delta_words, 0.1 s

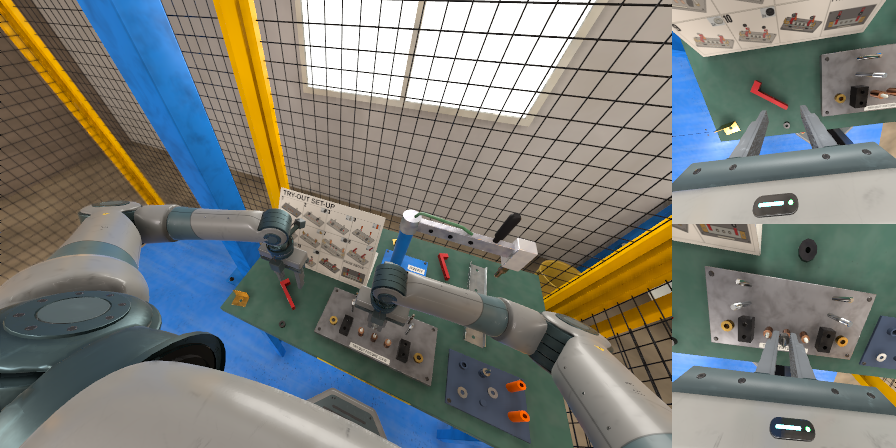R 119 706 237, 1 100 0, 92 -1 -40, 19. L -145 655 358, 0 100 1, 92 0 -39, 60. Base. Camera 1667, 0 73 68, 100 0 0

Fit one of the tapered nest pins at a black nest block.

R left 72 down 5 away 22 tipaway 0 close 19 L right 0 B500500500
